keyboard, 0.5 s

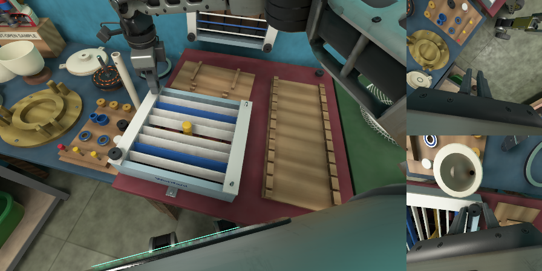R -136 350 395, 0 100 0, -12 0 99, 37. L -409 160 143, 0 100 0, 23 0 -97, 13. Base. Head -13 57. Camera 438, 0 84 54, 100 0 0

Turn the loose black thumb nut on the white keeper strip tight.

R> a1 q40 x37
